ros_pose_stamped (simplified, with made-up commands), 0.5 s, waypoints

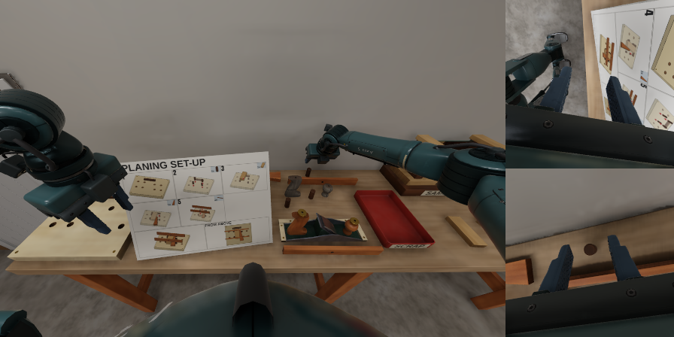R 688 -264 97, 51 0 -86, -1 -100 0, 45. L 309 282 252, 0 1 -100, 97 -26 0, 45. Base. Head 0 41. Camera 114 0 553, 75 0 -66, 0 -100 0
right_pose: {position: {x: 0.6882, y: -0.2636, z: 0.0966}, orientation: {x: -0.965, y: 0.004, z: -0.264, w: 0.001}}
right_gripper: {position: 0.0453}
left_pose: {position: {x: 0.3091, y: 0.2824, z: 0.2523}, orientation: {x: -0.793, y: -0.610, z: -0.003, w: 0.001}}
left_gripper: {position: 0.0454}
base: {forward: 0.0000, left: 0.0000, turn_left: 0.000}
head: {pan: 0.001, tilt: 0.718}

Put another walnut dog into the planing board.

right_pose: {position: {x: 0.6905, y: -0.2577, z: 0.0459}, orientation: {x: -0.964, y: 0.004, z: -0.265, w: 0.001}}
left_pose: {position: {x: 0.3090, y: 0.2824, z: 0.2522}, orientation: {x: -0.792, y: -0.610, z: -0.003, w: 0.001}}
base: {forward: 0.0000, left: 0.0002, turn_left: 0.000}
